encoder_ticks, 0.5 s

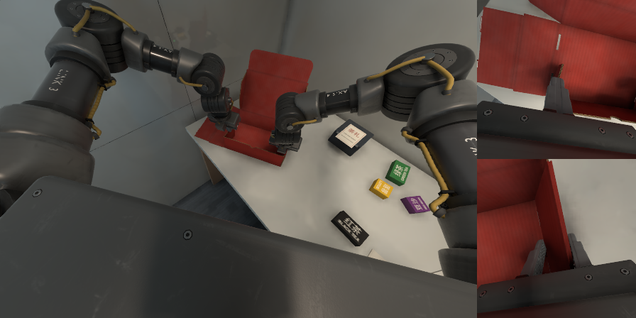R joints 94 1 -121 98 -69 -24 16, 549 -81 40, 42 -12 -90, -16 -99 6, 39. L joints 98 25 -114 109 -62 -18 -18, 552 161 88, 33 -6 -94, -17 -98 1, 0. Torso joints 705. Base. Camera 114 15 605, 50 12 -86, 23 -97 0
3121,2062,672,3163,1260,1776,2232,39,3161,2330,754,3286,1343,1843,1840,0,705,0,0,2048

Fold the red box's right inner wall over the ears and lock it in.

3114,2041,653,3130,1233,1796,2219,24,3158,2329,752,3279,1345,1844,1834,0,705,0,0,2048
